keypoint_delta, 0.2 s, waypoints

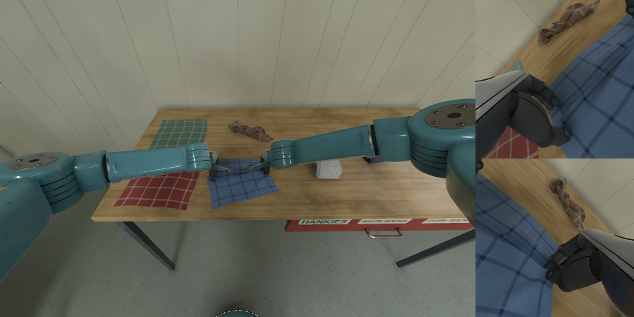R 106 506 432, 0 100 0, -1 0 100, 0, tips 15 47 121, 23 57 125, 3 54 124. L -91 507 425, 1 100 1, 1 1 -100, 40, tips 16 -21 123, 21 -73 124, 4 -80 124. Base. Head 0 45. Camera 1321, 0 71 71, 100 0 0

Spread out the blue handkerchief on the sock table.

R500502501501500499501500499t505528484i497477489m502491496 L500502502500499481500500513t499510501i500491501m500497501 B500500500 E499501
